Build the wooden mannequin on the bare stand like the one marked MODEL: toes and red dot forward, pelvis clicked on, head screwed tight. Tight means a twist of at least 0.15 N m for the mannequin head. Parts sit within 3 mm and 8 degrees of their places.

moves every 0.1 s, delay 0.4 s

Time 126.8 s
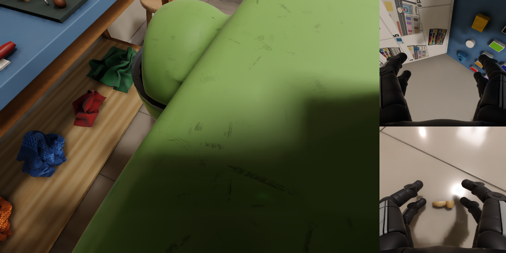C566 R509722383569571511516500401066t519459647i518541647m482541647r482459647e487633317 L338507221430566471572564472124t518570647i518430646m482430647r482570647e419530219 E423566

R499509499t500506499i500492499m500492499r500508499
R499505501t500503500i500497500m500497500r500503500
Rt500504499i500495499m500495499r500505499
R500500501500500500500t499500500i500501500m500501500r500499500
hold
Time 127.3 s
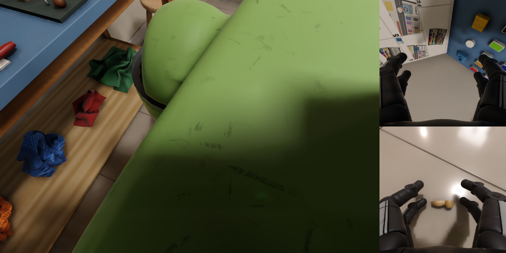C566 R509724383570571513518500402063t519460647i518539647m482539647r482461647e487634317 L338507221430566471572564472124t518570647i518430646m482430647r482570647e419530219 E423566

Rt500504501i500496501m500496501r500504501
R500499499
Rt500505500i500495500m500495500
Rt500505500i500495500m500495500r500505500
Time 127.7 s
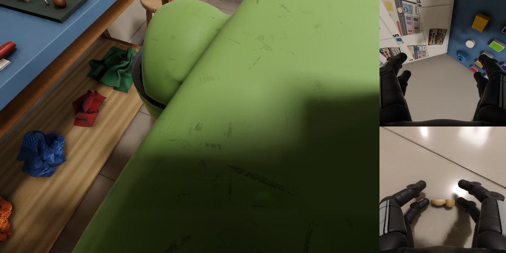C566 R509725383570571513518500402054t519464646i518534646m482534646r482466646e486633319 L338507221430566471572564472124t518570647i518430646m482430647r482570647e419530219 E423566

Rt500504499i500495499m500495499r500505499
Rt500506499i500491498m500491498r500509498
Rm500491498r500509498
Rt500505499i500493499m500490498r500510498
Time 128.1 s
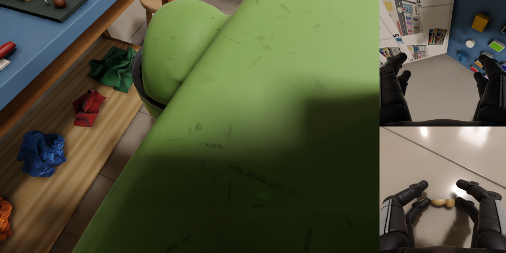C566 R509725383570571513519500402047t518468647i518531647m482531647r482468647e486633319 L338507221430566471572564472124t518570647i518430646m482430647r482570647e419530219 E423566

Rt500499501i500504501m500498500r500503500
Rm500498500
Rt500497501m500497500r500504500
hold
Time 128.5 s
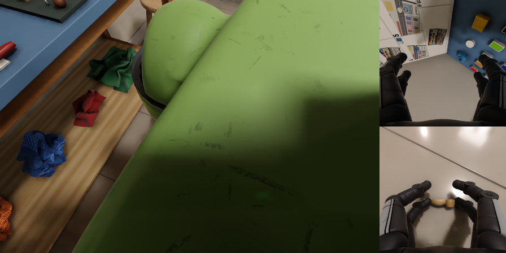C566 R509725383570571513518500402034t518474646i518524645m482529646r482470646e486633319 L338507221430566471572564472124t518570647i518430646m482430647r482570647e419530219 E423566

Rm500496500r500505500
Rm500495499
R500498500500500502500m500494499r500506499
R501498500499500504500
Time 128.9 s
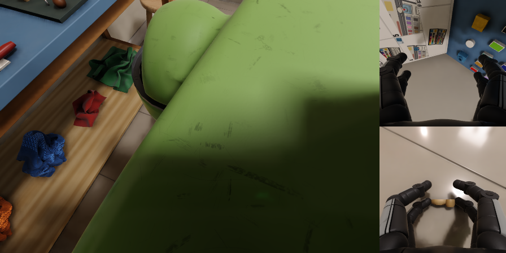C566 R509725383570571513519500402038t518473647i518527646m482530647r482470647e486633319 L338507221430566471572564472124t518570647i518430646m482430647r482570647e419530219 E423566

R502498500499500508500m500493499
R503498500498500512500r500507499 L501499499
R504498501497500515500m500492499
R504498501497500516500r500507498
R504499501497500517500m500492498r500508498
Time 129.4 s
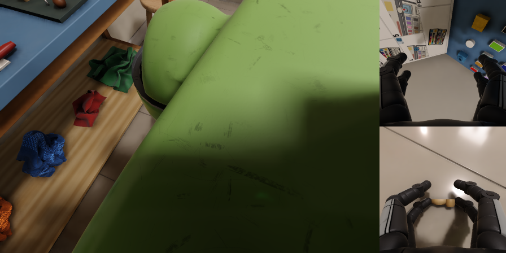C566 R509725383568573513519500402039t518473647i518527646m482530647r482470647e487634317 L338507221430566471572564472124t518570647i518430646m482430647r482570647e419530219 E423566

R504500501497500517500m500492498
R503501501497500517500m500491498
R503501500497500517500m500491498r500509498
R503501501497500517500
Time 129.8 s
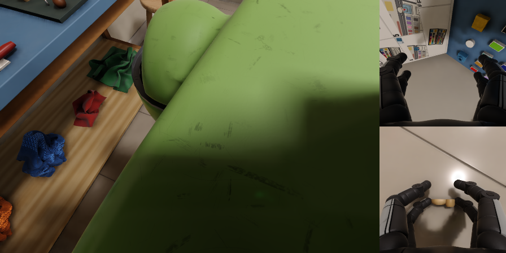C566 R510725383553585509519499402039t518473647i518527646m482530647r482470647e492635312 L338507221430566471572564472124t518570647i518430646m482430647r482570647e419530219 E423566

R504501501497500517500m500490498
R504501500497500517500r500510497
R503501500498500516500m500489497
R502501501498500514500
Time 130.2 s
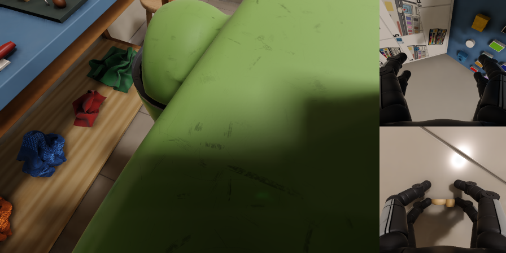C566 R510726383531595505519499402039t518473647i518527646m482529647r482471647e497634311 L338507221430566471572564472124t518570647i518430646m482430647r482570647e419530219 E423566

R502500500498501510500r500511498
R501499500m500489497
hold
Rm500489497r500512497
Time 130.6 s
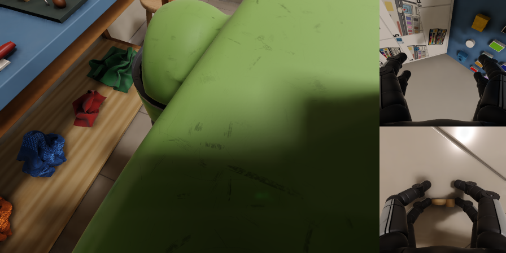C566 R511727384508600501519500402039t518473647i518527646m482529647r482471647e501634313 L338507221430566471572564472124t518570647i518430646m482430647r482570647e419530219 E423566

Rm500488497r500513497
R500500500500500502500
R501501500499500506500r500514497
R501501500499500507500
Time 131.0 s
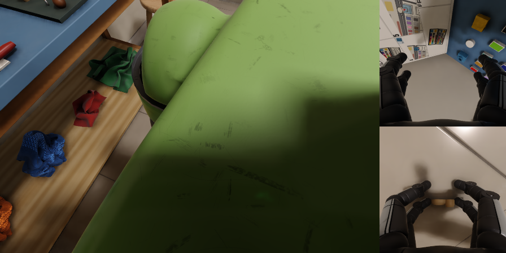C566 R511727384499600499518500402039t518473647i518527646m482529647r482470647e503633315 L338507221430566471572564472124t518570647i518430646m482430647r482570647e419530219 E423566

R501500500
Rt500494500i500506500m500494498r500508497
Rt500490500i500510501m500499499r500503498
Rm500500499r500502498
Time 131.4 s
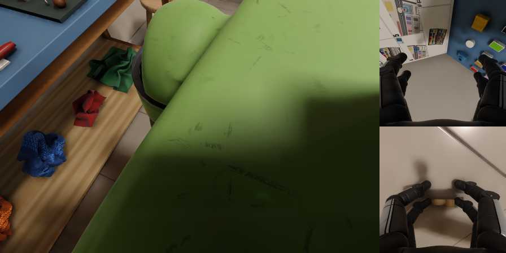C566 R511728384494600498518500402039t518473647i518527646m482529646r482470647e503633316 L338507221430566471572564472124t518570647i518430646m482430647r482570647e419530219 E423566

Rm500501499r500500499
Ri500502500m500501499r500499499
Rm500502500r500498500
Rm500503500r500497500
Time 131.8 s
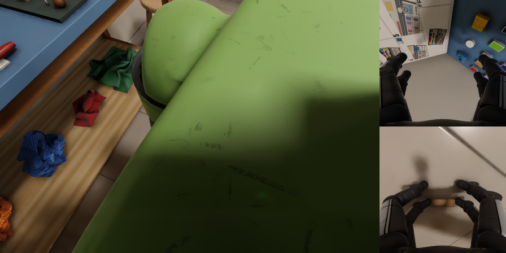C566 R511728384492600498518500402052t518466647i518533647m482530646r482470646e504632316 L338507221430566471572564472124t518570647i518430646m482430647r482570647e419530219 E423566

Rm500504501r500495501
Rm500504501r500495501
Rr500496501
hold
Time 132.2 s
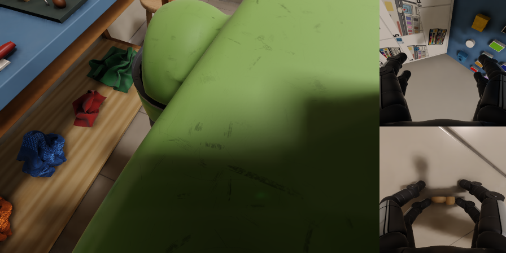C566 R511728384492600498518500402058t518463647i518537647m482532646r482469645e504632316 L338507221430566471572564472124t518570647i518430646m482430647r482570647e419530219 E423566

Rm500501500
hold
R500493500t500506500i500494500m500494500r500506500
R500483500500502500500t500511500i500489500m500488500r500511500
R499479499500511500500t500512500i500488500m500488500r500512500
R499484498500525500500t500503499i500495499m500496499r500504499
R498492496500536500500t500506498i500490497m500491498r500509498
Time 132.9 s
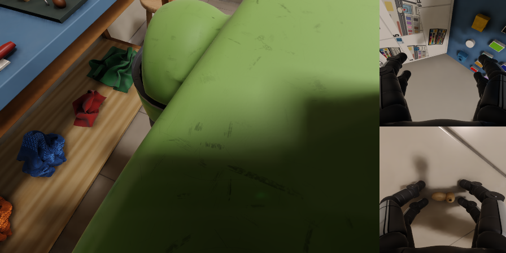C566 R511728384492600498518500402058t518463647i518537647m482537647r482464646e504632316 L338507221430566471572564472124t518570647i518430646m482430647r482570647e419530219 E423566

R497496496500541499500t500503500i500497500m500497500r500502500
R496498494499543498500t500504500i500495500m500495500r500504500
R496499493499543498500t500499501i500501501m500501501r500499501
R496500493499543499500t500501500i500498500m500498500r500502500
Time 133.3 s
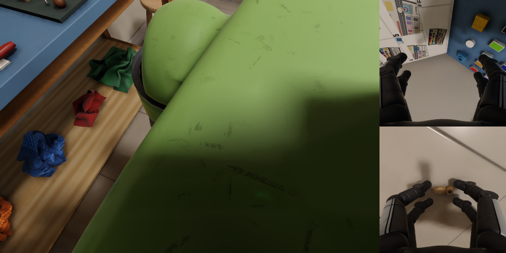C566 R511721383492600500502500400036t518474647i518526647m482526647r482474646e504633312 L338507221430566471572564472124t518570647i518430646m482430647r482570647e419530219 E423566

R496501493499543499500t500500501i500502501m500502501r500499501
R496500494498543499500m500501500
R496500494498543500500i500502500
R496501494498543500500
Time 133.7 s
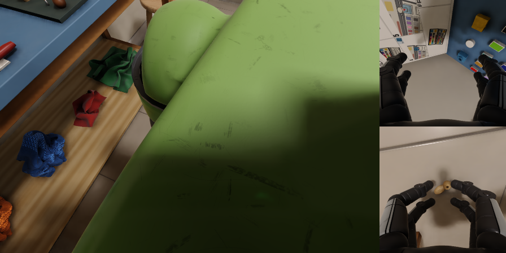C566 R510720381495600503445500417029t518477646i518522646m482522646r482477646e502635307 L338507221430566471572564472124t518570647i518430646m482430647r482570647e419530219 E423566

R496501494498543500500
R496500494498542500500
R497500494498539500500
R497501495499532500500
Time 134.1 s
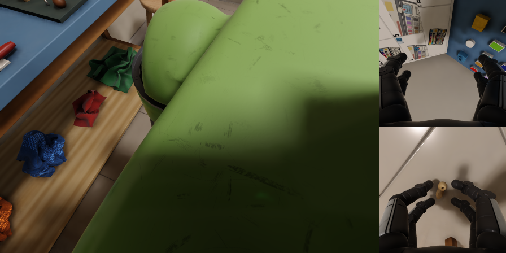C566 R508721379499600503407500464030t518477647i518523647m482523646r482477647e501636304 L338507221430566471572564472124t518570647i518430646m482430647r482570647e419530219 E423566

R498504497500521500500
R499504498500510500500
hold
R500500500
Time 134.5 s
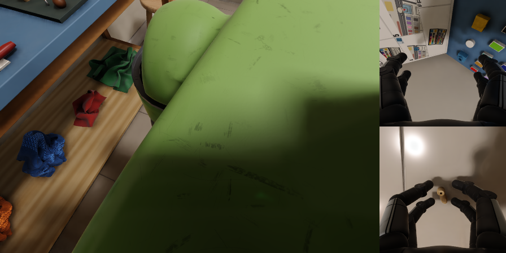C566 R506721376500600500402500522031t518477647i518524646m482523646r482477647e500637302 L338507221430566471572564472124t518570647i518430646m482430647r482570647e419530219 E423566

hold
hold
R500503500500498500500i500499500r500501500
R501508501500495501500
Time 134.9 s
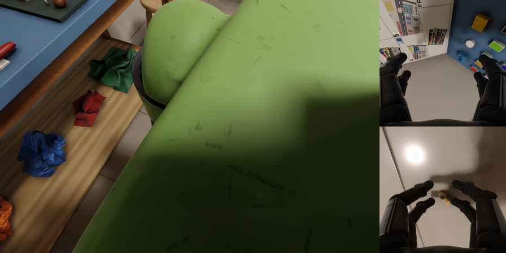C566 R506723375500600500409500541031t518477647i518524646m482523646r482477647e500637302 L338507221430566471572564472124t518570647i518430646m482430647r482570647e419530219 E423566

R501510501500494501500
R502507501500495500500
R501504500
hold
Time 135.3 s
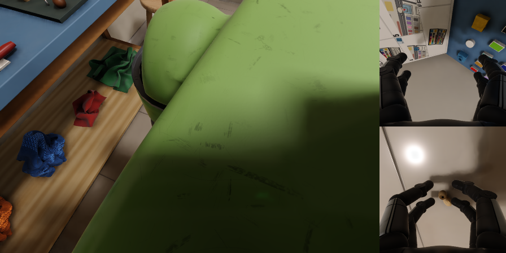C566 R506723375500600500408500540031t518477647i518524646m482523646r482477647e500637302 L338507221430566471572564472124t518570647i518430646m482430647r482570647e419530219 E423566

hold
hold
R500500500
R500501500
